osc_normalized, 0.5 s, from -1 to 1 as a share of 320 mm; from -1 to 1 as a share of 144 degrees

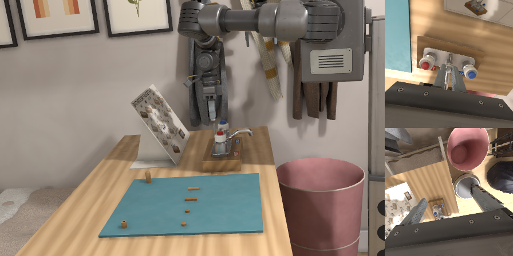R 380 -401 409, -1 0 -100, -97 -23 0, 110. L 495 -6 184, 0 1 -100, 24 -97 -1, 16. Base. Camera -57 1492 575, 38 -89 -26, -92 -37 -10

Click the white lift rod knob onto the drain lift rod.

[0.000, 0.000, 0.000, 0.000, 0.000, 0.000, -1.00, 0.000, -0.019, -0.011, 0.000, 0.000, 0.000, 0.86, 0.000, 0.000, 0.000]
